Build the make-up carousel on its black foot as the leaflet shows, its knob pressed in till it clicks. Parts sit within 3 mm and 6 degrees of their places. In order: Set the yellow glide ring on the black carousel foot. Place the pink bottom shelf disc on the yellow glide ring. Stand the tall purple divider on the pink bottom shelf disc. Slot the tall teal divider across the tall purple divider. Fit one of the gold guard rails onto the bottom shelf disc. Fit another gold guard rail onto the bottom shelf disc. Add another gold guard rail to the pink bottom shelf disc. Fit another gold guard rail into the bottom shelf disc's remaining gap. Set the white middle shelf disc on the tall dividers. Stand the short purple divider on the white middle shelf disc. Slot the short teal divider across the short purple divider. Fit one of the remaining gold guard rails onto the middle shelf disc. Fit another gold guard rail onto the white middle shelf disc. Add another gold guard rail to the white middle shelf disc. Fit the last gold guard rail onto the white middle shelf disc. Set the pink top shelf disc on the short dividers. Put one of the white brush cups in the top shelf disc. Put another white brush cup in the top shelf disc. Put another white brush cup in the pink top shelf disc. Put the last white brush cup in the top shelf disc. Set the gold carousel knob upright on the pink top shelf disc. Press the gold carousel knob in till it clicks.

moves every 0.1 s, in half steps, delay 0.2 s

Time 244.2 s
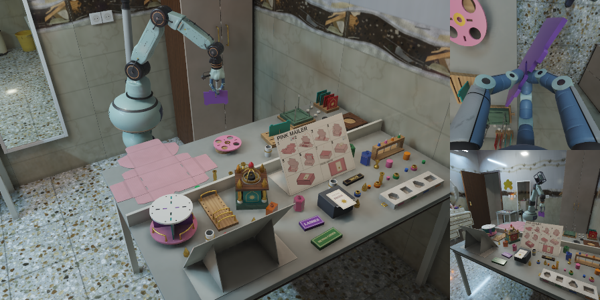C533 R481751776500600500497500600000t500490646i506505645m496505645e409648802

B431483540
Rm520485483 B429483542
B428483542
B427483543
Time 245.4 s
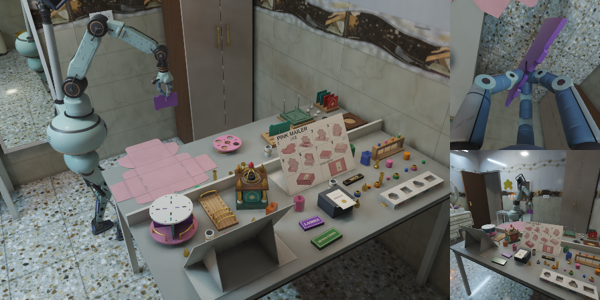C533 R407751771500600500460500592000t500490646i506505645m496505645e331648769

B441486535
B444487534
Rt500522486 B445488533
B449489530
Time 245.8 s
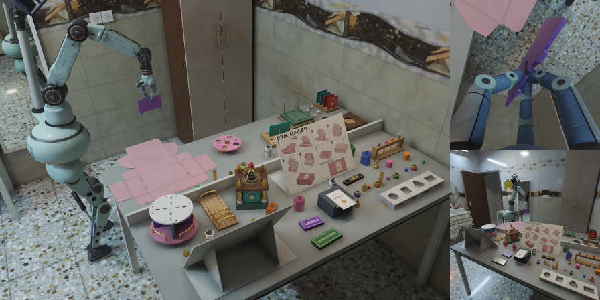C533 R386751764500600500450500587000t500490646i506505645m496505645e310648753

B453489527
B456490526
B461491523
B465492521
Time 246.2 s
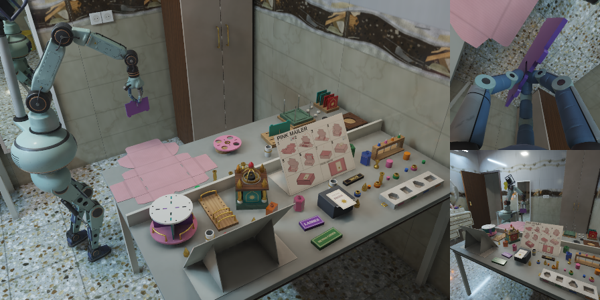C533 R369751757500600500442500582000t500490646i506505645m496505645e295648739

B469494518
B474495515
B478496512
Rm519485484 B484497509
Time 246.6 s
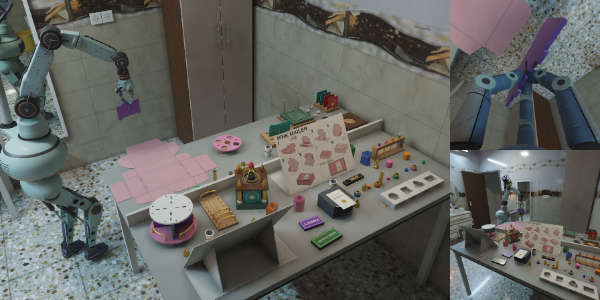C533 R358751751500600500437500578000t500490646i506505645m496505645e285648728

B489497507
B494498504
B497499501
B495496497
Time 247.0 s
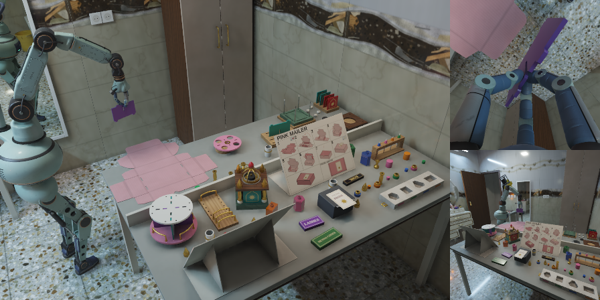C533 R353751748500600500435500576000t500490646i506505645m495505646e280648723

B490490492
B484484488
R501498494502502501500 B478479484
B473475480
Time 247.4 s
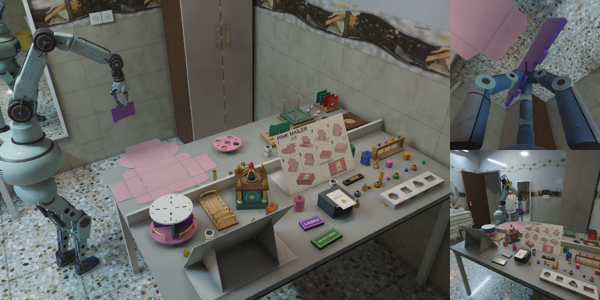C533 R353751744500600500435500576000t500490646i506505645m495505646e281648719

B469471477
R499500497 B466469475
B464467474
B464466473
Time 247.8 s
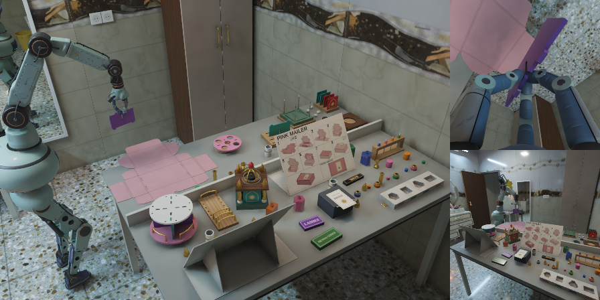C533 R356751722500600500440500580000t500490646i506505645m495505646e282648701

B464466473
B465467474
B467469476
B471473479
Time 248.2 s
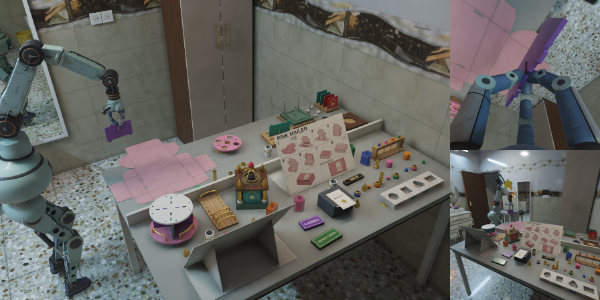C533 R358751689500600500447499585000t500490646i506505645m495505646e283648675

B475477481
B480481485
B485486489
B491491493
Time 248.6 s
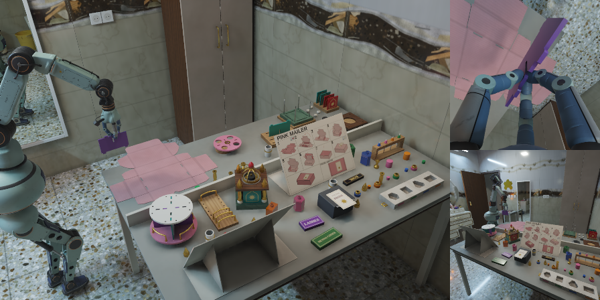C533 R357751663500600501453499588000t500490646i506505645m495505646e281648654

hold
hold
B500500500
B500498498
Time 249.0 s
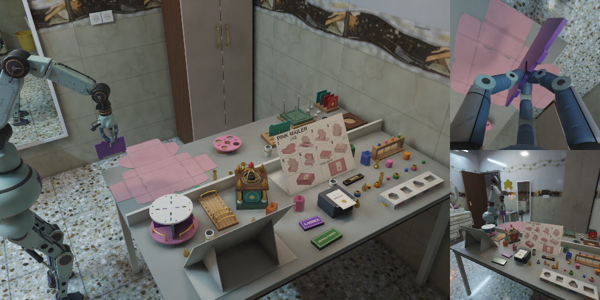C533 R357751653500600501455499589000t500490646i506505645m495505646e280648647

B502494495
B505488490
B507482485
B509477481
